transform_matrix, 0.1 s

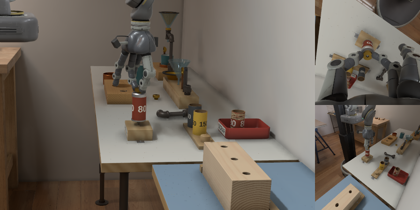R 463 -263 991, 0 -1 -100, -31 95 0, 22, tips 0 -24 175, 30 95 176, 0 22 178, -30 95 176. Camera 56 -1859 1330, 28 93 -24, 96 -28 3
matrix: -0.951 -0.310 -0.005 0.463 -0.310 0.951 -0.005 -0.263 0.006 -0.004 -1.000 0.991; gripper: 0.022; thumb: 0.000 -0.024 0.175; index: 0.030 0.095 0.176; middle: 0.000 0.022 0.178; ring: -0.030 0.095 0.176

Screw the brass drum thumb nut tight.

matrix: -0.950 -0.313 -0.004 0.465 -0.313 0.950 -0.004 -0.262 0.005 -0.003 -1.000 0.990; gripper: 0.007; thumb: 0.000 -0.008 0.169; middle: 0.000 -0.005 0.166
